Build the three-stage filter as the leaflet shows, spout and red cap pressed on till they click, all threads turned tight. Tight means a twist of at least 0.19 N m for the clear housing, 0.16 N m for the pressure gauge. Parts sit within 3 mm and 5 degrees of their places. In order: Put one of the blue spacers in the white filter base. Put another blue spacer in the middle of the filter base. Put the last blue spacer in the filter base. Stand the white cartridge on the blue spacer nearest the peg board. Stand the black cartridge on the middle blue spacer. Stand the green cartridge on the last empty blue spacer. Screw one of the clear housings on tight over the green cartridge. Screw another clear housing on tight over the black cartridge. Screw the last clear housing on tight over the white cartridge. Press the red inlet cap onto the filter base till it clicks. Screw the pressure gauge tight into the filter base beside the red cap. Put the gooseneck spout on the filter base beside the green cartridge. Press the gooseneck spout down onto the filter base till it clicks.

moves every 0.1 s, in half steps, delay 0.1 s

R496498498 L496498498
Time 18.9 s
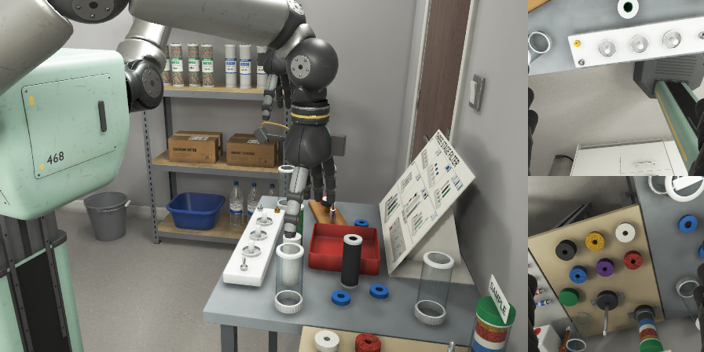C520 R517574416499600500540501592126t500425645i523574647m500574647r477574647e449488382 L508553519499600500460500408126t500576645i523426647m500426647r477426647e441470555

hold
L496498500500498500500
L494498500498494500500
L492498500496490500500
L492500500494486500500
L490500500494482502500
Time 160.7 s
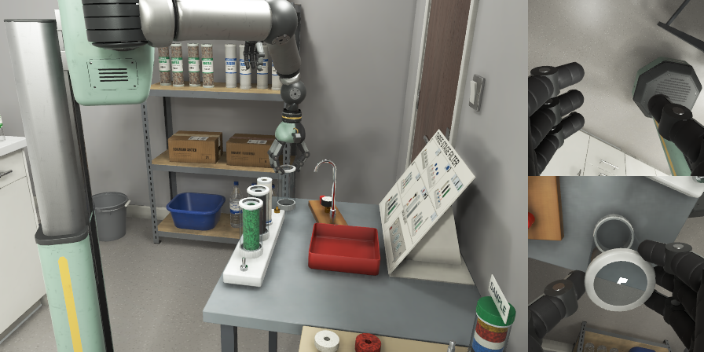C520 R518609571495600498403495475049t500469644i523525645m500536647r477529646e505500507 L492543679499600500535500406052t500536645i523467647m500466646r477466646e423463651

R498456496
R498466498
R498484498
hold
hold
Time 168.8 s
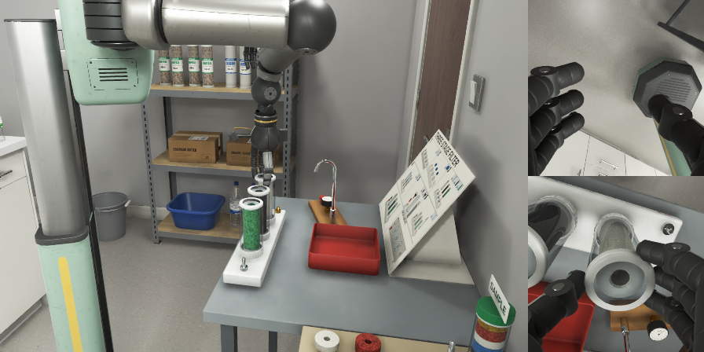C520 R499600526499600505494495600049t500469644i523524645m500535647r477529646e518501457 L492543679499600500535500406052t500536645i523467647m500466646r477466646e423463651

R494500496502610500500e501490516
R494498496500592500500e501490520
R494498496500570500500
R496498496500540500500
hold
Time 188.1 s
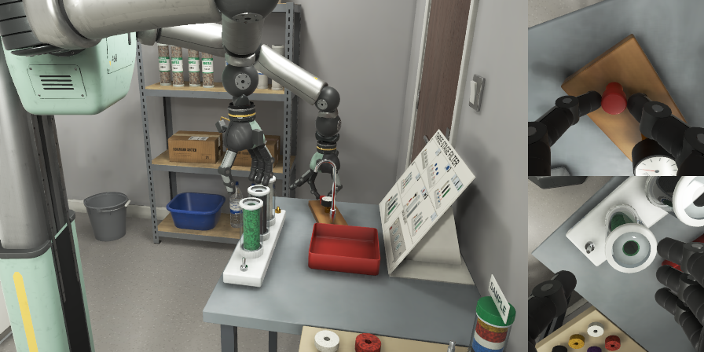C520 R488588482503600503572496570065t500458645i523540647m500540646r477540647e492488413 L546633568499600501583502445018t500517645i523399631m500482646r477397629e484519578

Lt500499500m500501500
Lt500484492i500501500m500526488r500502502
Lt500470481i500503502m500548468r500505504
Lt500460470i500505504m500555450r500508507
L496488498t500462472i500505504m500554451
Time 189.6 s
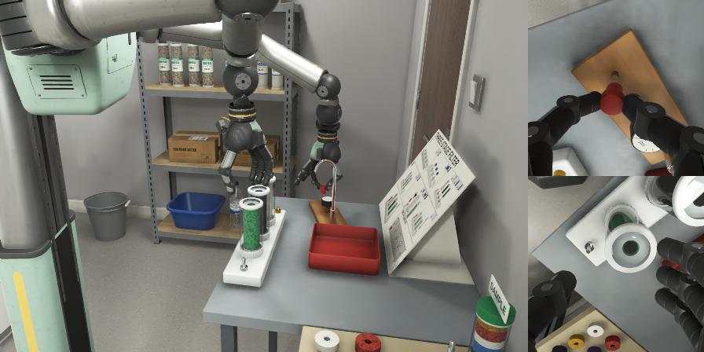C520 R488588482503600503572496570065t500458645i523540647m500540646r477540647e492488413 L546624568499600501583502445012t500513643i523413641m500483646r477417643e484512583

L476486489500498500500m500555450r500503501
L455478479500496500500r500503501
L421478465500492500500
L394480451500488500500e466480563
L378486446500486500500e466488557
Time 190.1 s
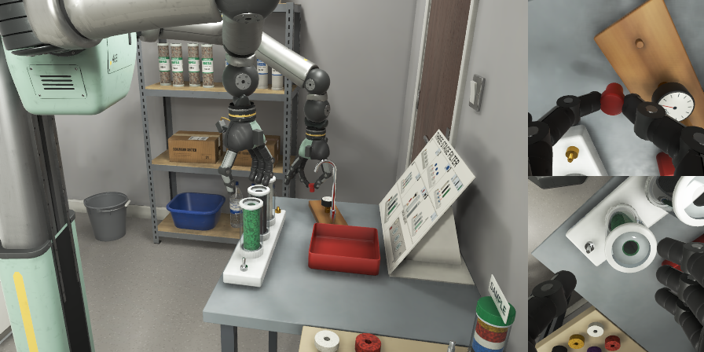C520 R488588482503600503572496570065t500458645i523540647m500540646r477540647e492488413 L534620563499600501586502448012t500513643i523412641m500483646r477422645e480509592

L378492444500486500500e471500543
L380500442498486502500e477506531
L384504444498486502500e485516517
L411510457500488502500e492518506
L439516472
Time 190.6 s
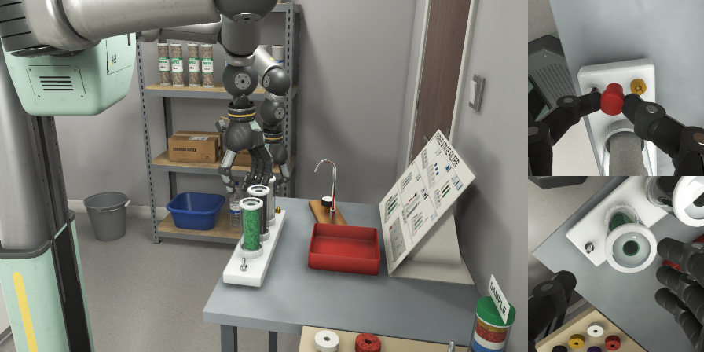C520 R488587482503600503572496570065t500458645i523540647m500540646r477540647e492488413 L502619549499600501592501460012t500513643i523412641m500483646r477422645e472508604

L470512485500498502500
hold
L498500498
hold
hold
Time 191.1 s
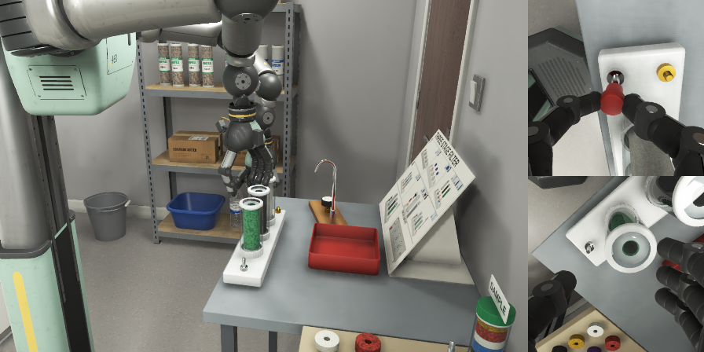C520 R488588482503600503572496570065t500458645i523540647m500540646r477540647e492488413 L497622547499600501592502462012t500513643i523412641m500483646r477422645e472511604

hold
L498500500
L498504500500500498500
L498508500
L498510500t500464475m500555449r500501500
L500510500
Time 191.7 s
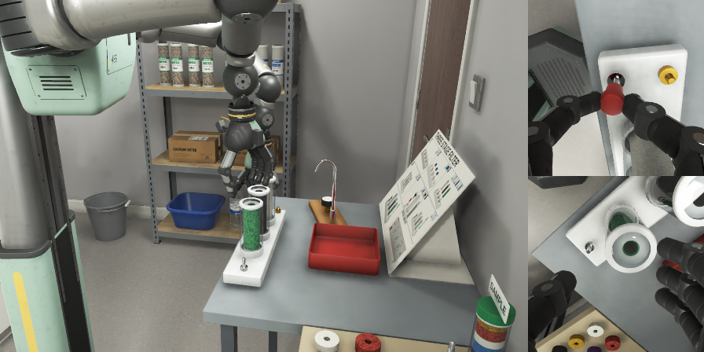C520 R488588482503600503572496570065t500458645i523540647m500540646r477540647e492488413 L497623547499600501592501462012t500513643i523412641m500483646r477422645e472512604

L500508498
L498508498
L498510498
L498510498
L496508500
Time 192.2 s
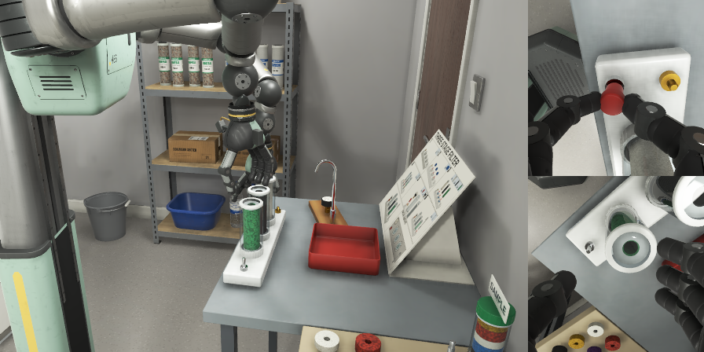C520 R488588482503600503572496570065t500458645i523540647m500540646r477540647e492488413 L497626547499600501592501462012t500513643i523412641m500483646r477423645e472513604

L496506500
L498498498
hold
hold
hold
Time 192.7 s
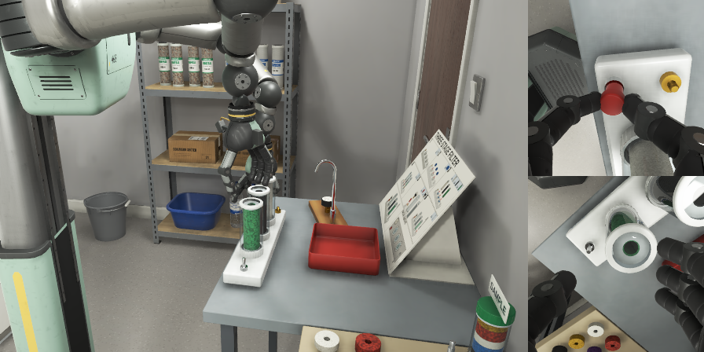C520 R488588482503600503572496570065t500458645i523540647m500540646r477540647e492488413 L497627547499600501592501462012t500513643i523412641m500483645r477423645e472514603

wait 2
L496500498
L496504498
L496508498
L496510498
L496512498
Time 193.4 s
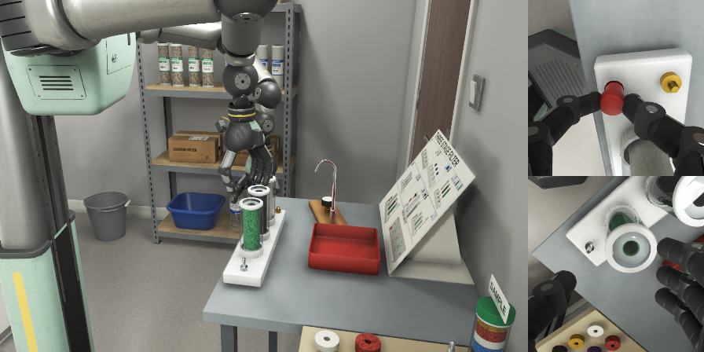C520 R488588482503600503572496570065t500458645i523540647m500540646r477540647e492488413 L497627547500600501592501462012t500513643i523412641m500483645r477423645e472514603

L496516498
L496518498
L496522498t500463473m500555453
L496524498
L500500500
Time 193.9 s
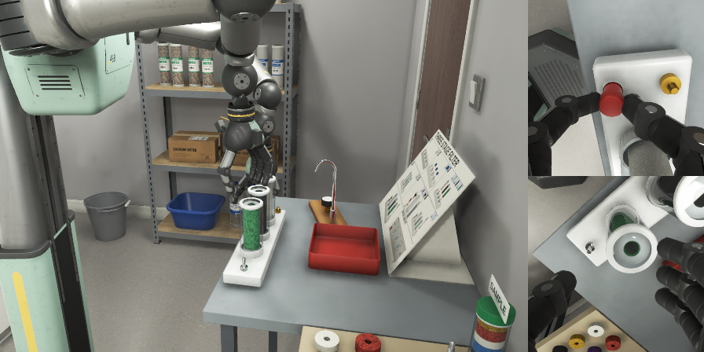C520 R488588482503600503572496570065t500458645i523540647m500540646r477540647e492488413 L497628547500600501592501462012t500512642i523412641m500482645r477423645e472515603

L496498500
hold
hold
hold
hold
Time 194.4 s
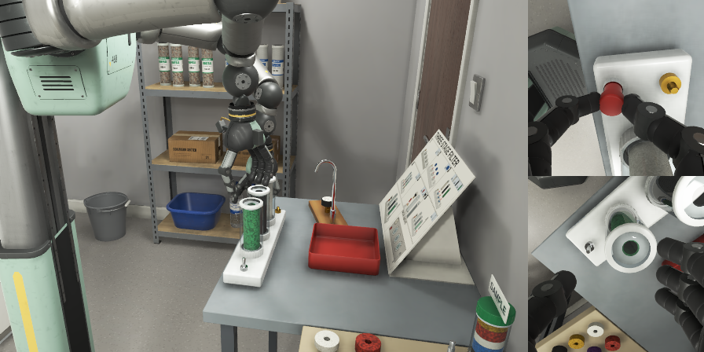C520 R488588482503600503572496570065t500458645i523540647m500540646r477540647e492488413 L497627547499600501592501462012t500512642i523412641m500483645r477423645e472514603

L498498498
hold
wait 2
L496500498t500466477m500552459
L494502498500498498500t500483492m500529487
Lt500500499i500499500m500501501
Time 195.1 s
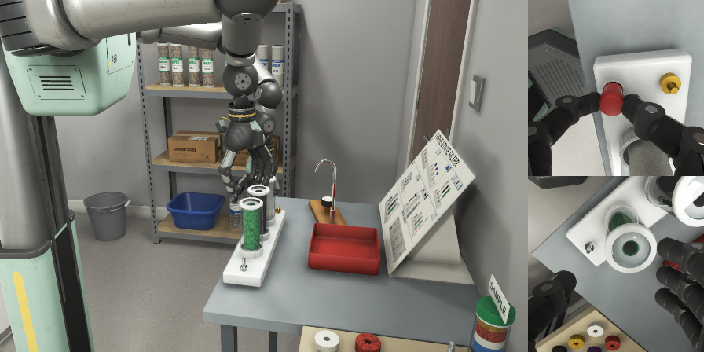C520 R488588482503600503572496570065t500458645i523540647m500540646r477540647e492488413 L497627547499600501592501462012t500512643i523412641m500483645r477423645e472514603

Lt500500499m500500501
Lm500499500
L496500498t500499499i500500501
L498484498t500502500i500499500m500499499r500497499
L504470500500498500500t500507501i500496498m500494500r500493497
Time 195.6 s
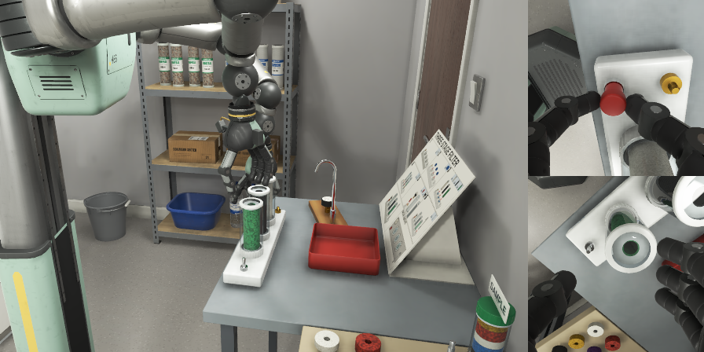C520 R488588482503600503572496570065t500458645i523540647m500540646r477540647e492488413 L497627547500600501593501463018t500516643i523412640m500481646r477423645e472515603

L536464505500488500500t500514501i500493495m500490500r500485492
L570468508500476500500t500516502m500488501r500484490
L598472511500468500500t500515502i500495496m500488501r500485490
L619474514500462500500t500511501i500495496r500489492
L623476516500462500500
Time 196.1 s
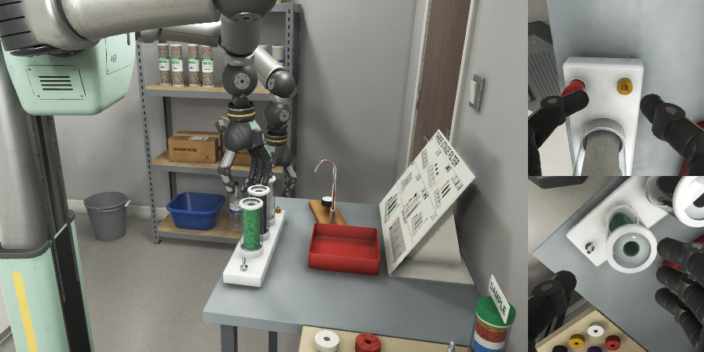C520 R488587482503600503572496570065t500458645i523540647m500540646r477540647e492488413 L511620548500600500598501478045t500531645i523405636m500468646r477405635e474511601

L621476514500462498500r500496497
L612484512500462498500i500496497
L598496513500462498500i500496496r500499499
L566516510502468498500i500496496
L532532505502480498500
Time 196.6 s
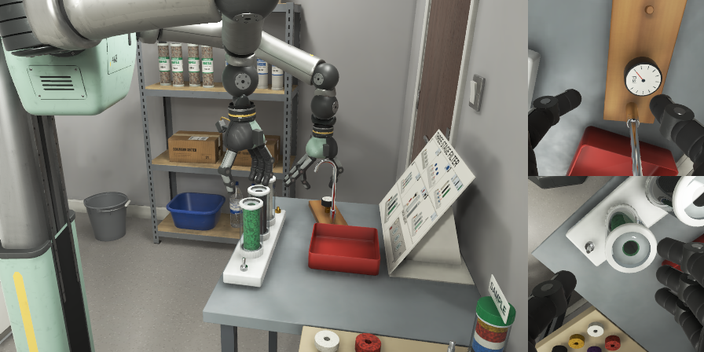C520 R488588482503600503572496570065t500458645i523540647m500540646r477540647e492488413 L543616552499600500599501514056t500537645i523401632m500464647r477397629e484512583

L510524502500490498500r500497498
hold
Lr500498498
hold
L498498500
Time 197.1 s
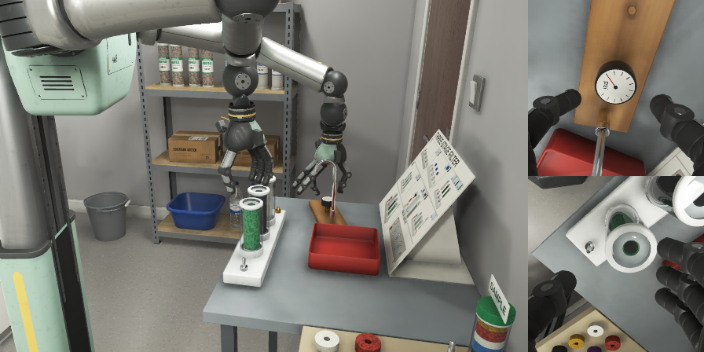C520 R488588482503600503572496570065t500458645i523540647m500540646r477540647e492488413 L548621552499600500597501524056t500537645i523398629m500464647r477397629e485516577

hold
L498508498502500500500
L498522498
L496532498502500500500
L496536500
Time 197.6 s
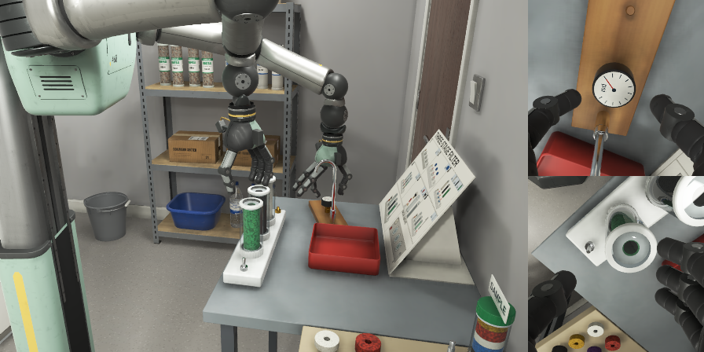C520 R488588482503600503572496570065t500458645i523540647m500540646r477540647e492488413 L548623552499600501597500524056t500537645i523398629m500464647r477397629e486517575

L498528498
L496512498
hold
hold
hold
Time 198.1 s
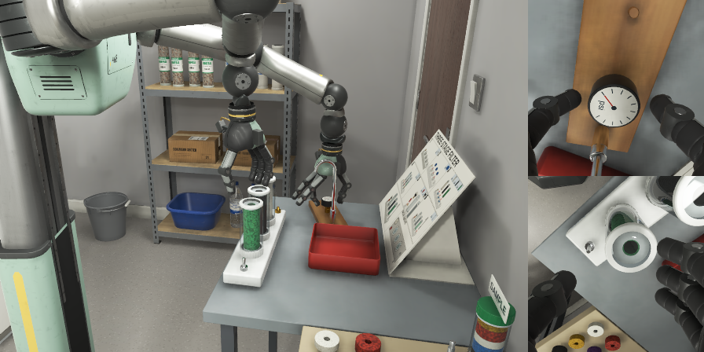C520 R488588482503600503572496570065t500458645i523540647m500540646r477540647e492488413 L548629552499600501597500524056t500537645i523398629m500464647r477397629e486521572

hold
hold
L498498502
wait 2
L494498498
hold
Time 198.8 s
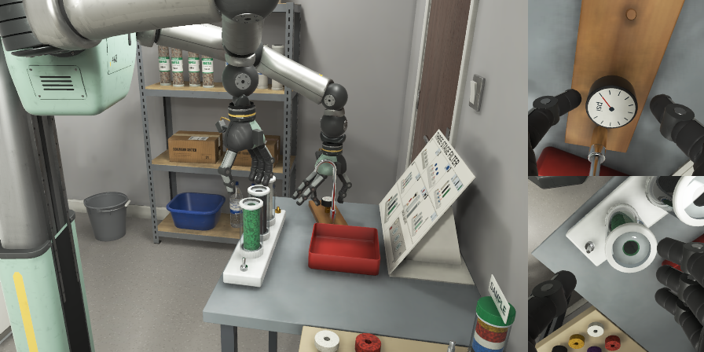C520 R488588482503600503572496570065t500458645i523540647m500540646r477540647e492488413 L548629552499600501597500524056t500537645i523398629m500464647r477397629e486521572

Lt500498500m500502500
Lt500495500m500505500
Lm500505500
Lt500495500m500505500
Lt500495500m500505500
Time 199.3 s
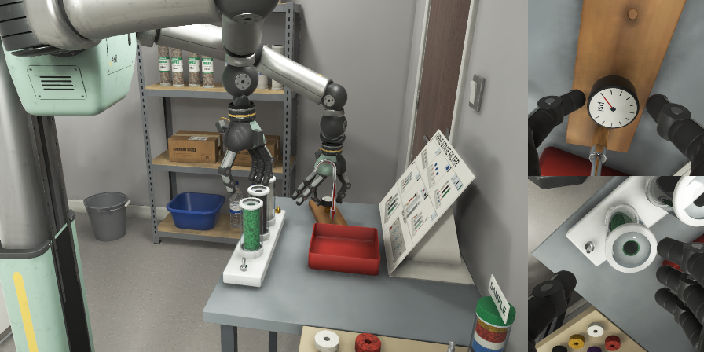C520 R488588482503600503572496570065t500458645i523540647m500540646r477540647e492488413 L548629552499600501597500524048t500534645i523398629m500468647r477397629e486521572

Lt500495500m500505500
Lt500495500m500506500
Lt500495500m500501500
Lt500495500
Lt500499499m500502499
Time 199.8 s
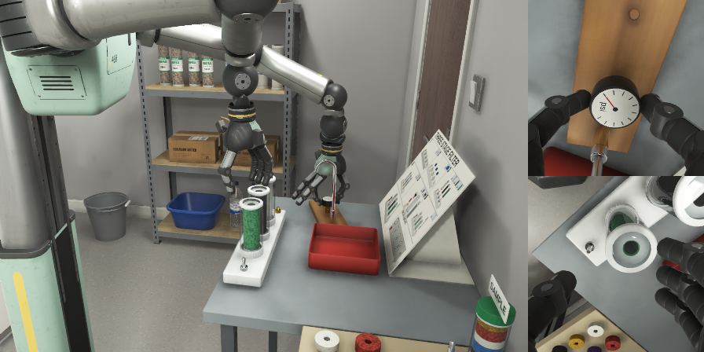C520 R488588482503600503572496570065t500458645i523540647m500540646r477540647e492488413 L548629552499600501597500524038t500527645i523398629m500472647r477397629e486521572

Lt500493498i500502502m500516496r500503502
Lt500485495i500505504m500528490r500506505
L496494498t500479492i500506505m500533486r500506505
L496480500i500506505r500506505
L496464500t500478492i500506505r500506505
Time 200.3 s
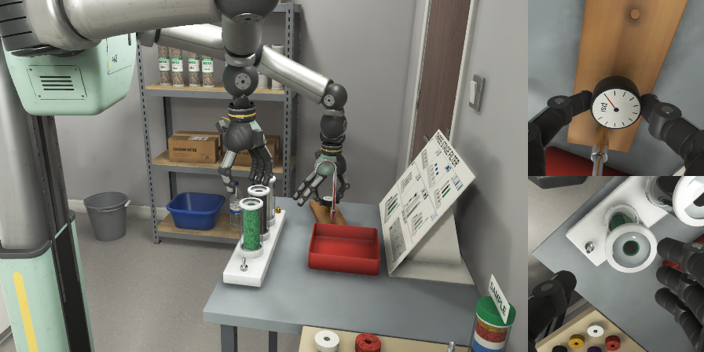C520 R488588482503600503572496570065t500458645i523540647m500540646r477540647e492488413 L548628552500600501597500524033t500526644i523403634m500475646r477404634e486520573

L496458500i500507505r500507505
L496460498i500507504m500532487r500507504
L496474498i500507504r500507504
Li500507504r500507504
L496496498i500507504r500507504
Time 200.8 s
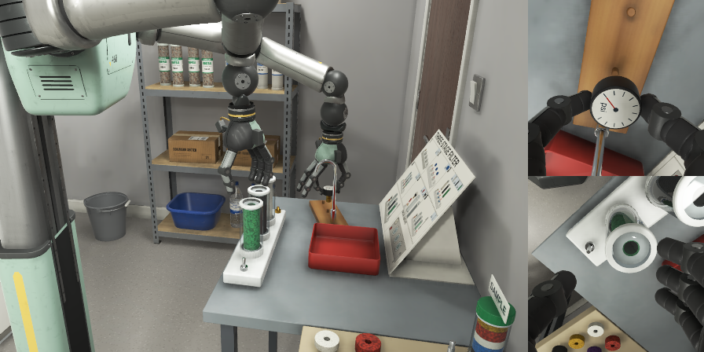C520 R488588482503600503572496570065t500458645i523540647m500540646r477540647e492488413 L548621552500600501597500524033t500526644i523413640m500475646r477413640e486516576

Li500507504r500507504
L492496500i500507503
L472498505500504500500e495492522
L444498508500510500500e480490555
L410496503500520500500e468496577
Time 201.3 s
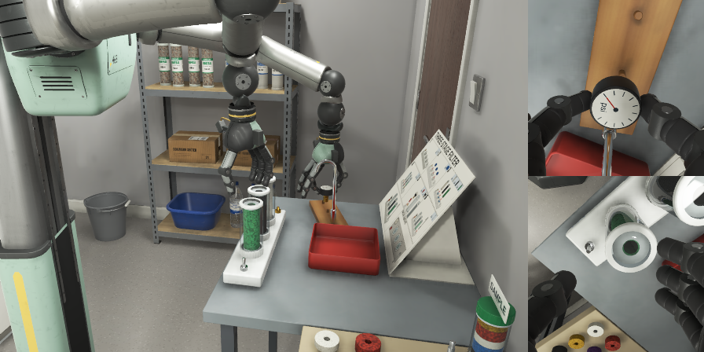C520 R488588482503600503572496570065t500458645i523540647m500540646r477540647e492488413 L544620553500600501598500522033t500526644i523422645m500475646r477421645e485514579

L384494490498526500500
L375494472498528500500
L383494458500528500500
L407496455500524500500
L439498464500516500500
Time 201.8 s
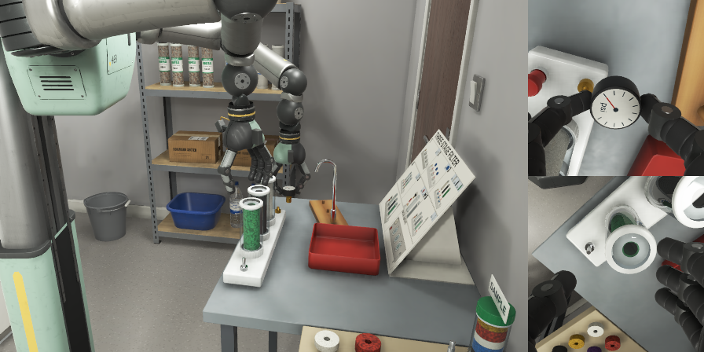C520 R488587482503600503572496570065t500458645i523540647m500540646r477540647e492488413 L515619548501600501600499498033t500526644i523423645m500475646r477421645e475513599

L467498479
hold
L498498498498500502500
hold
hold
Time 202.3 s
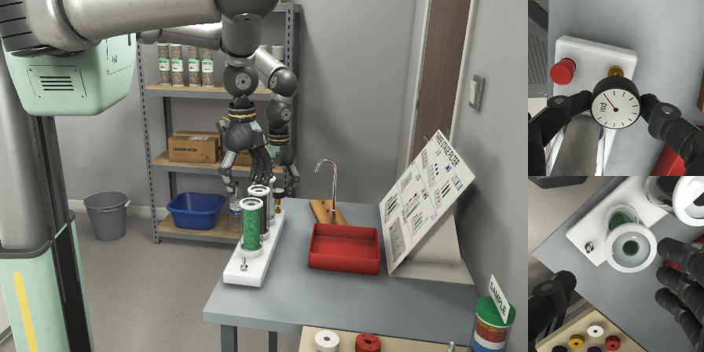C520 R488588482503600503572496570065t500458645i523540647m500540646r477540647e492488413 L509619544500600500600500493033t500526644i523423645m500475646r477421645e474514601

hold
L498502498
L498508500
L498510500
L498510498
L498510498
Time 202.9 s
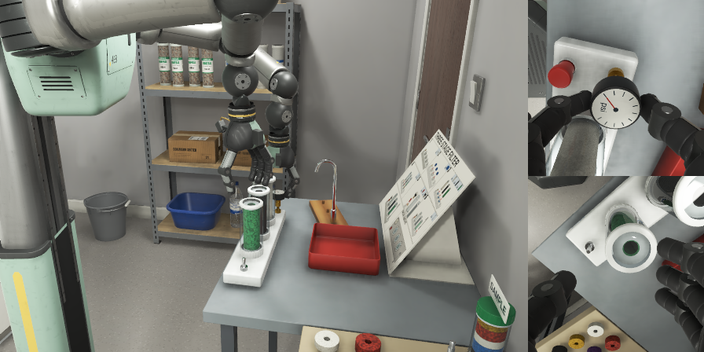C520 R488588482503600503572496570065t500458645i523540647m500540646r477540647e492488413 L510621545500600500600500493033t500526644i523423645m500475646r477421645e474515600

L498510500
L498508500
L498498498
hold
hold
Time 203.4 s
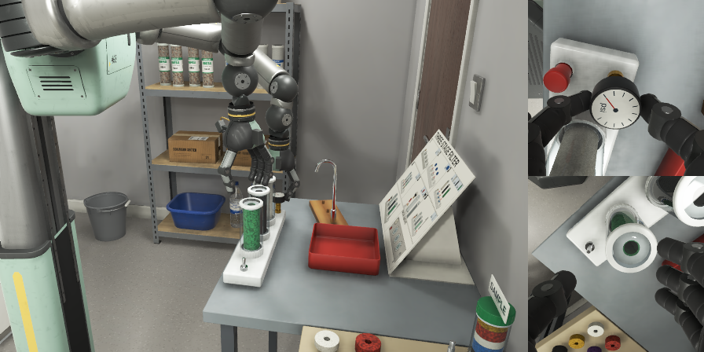C520 R488588482503600503572496570065t500458645i523540647m500540646r477540647e492488413 L510623544500600500600500493033t500526644i523423645m500475646r477421645e474516600

hold
hold
hold
L496498500500530500500
L496498500500564500500
L498498500500590498500
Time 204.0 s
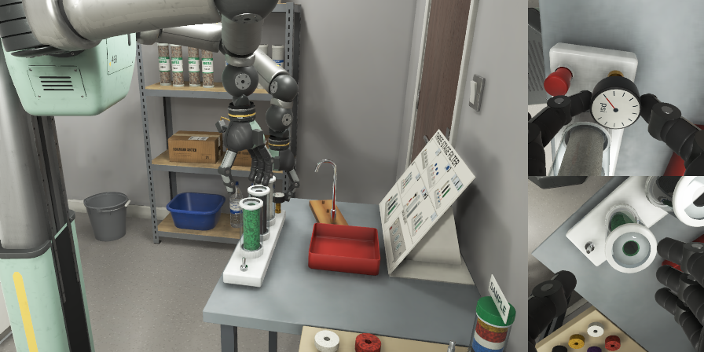C520 R488588482503600503572496570065t500458645i523540647m500540646r477540647e492488413 L510623545500600500597500478033t500526644i523423645m500475646r477421645e474515600

L498498500500606498500
L498498500500616500500
L498498500500614500500e515474483
L498498500500598498500
L498498500500576498500
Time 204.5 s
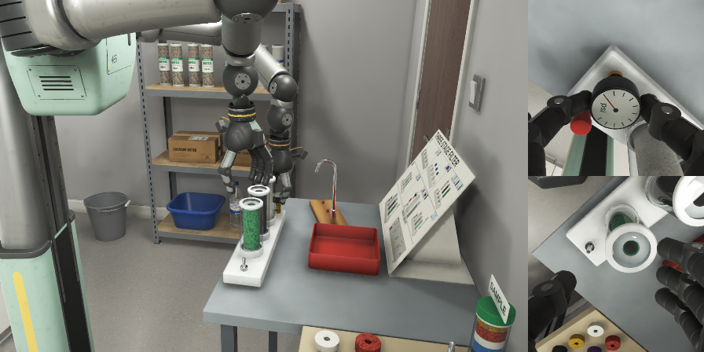C520 R488588482503600503572496570065t500458645i523540647m500540646r477540647e492488413 L510623545499600499535500406033t500526644i523423645m500475646r477421645e476510598

L498498500500544500500
L498498500500516500500
hold
hold
L498498500500498500500t500489497m500517495
L498498500500492500500t500499500m500501500
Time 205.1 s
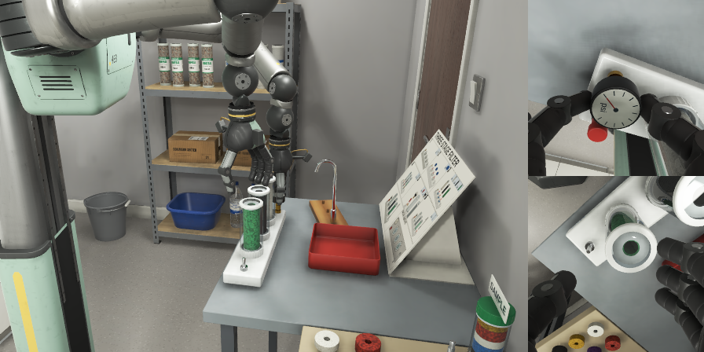C520 R488588482503600503572496570065t500458645i523540647m500540646r477540647e492488413 L509623545499600499508499400033t500526644i523423645m500475646r477421645e477508597

L500498500500472504500t500501500m500499500
L500500500496448510500
L500500500493422516500t500500499m500499500
L498500502489402518500t500501500i500498499r500498499
L498498502487394516500t500504500m500496500
